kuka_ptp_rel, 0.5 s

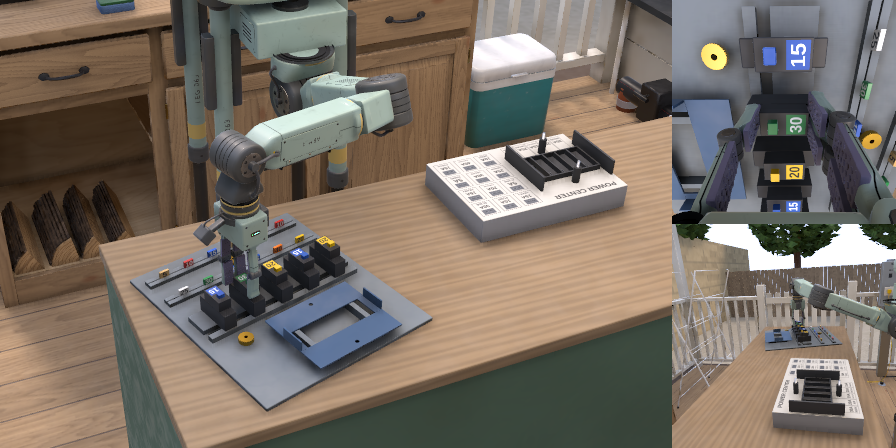R joints -10 112 90 81 68 94 3, 702 -307 935, 0 0 -100, -97 -26 0, 44. Torso joints 587. Base. Camera 2031 -745 2005, -75 34 -56, 41 91 2

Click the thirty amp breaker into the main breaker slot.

PTP_REL {A1 0.03, A2 1.96, A3 -1.58, A4 -1.89, A5 -1.56, A6 2.47, A7 0.92}
GRIP(35.0)
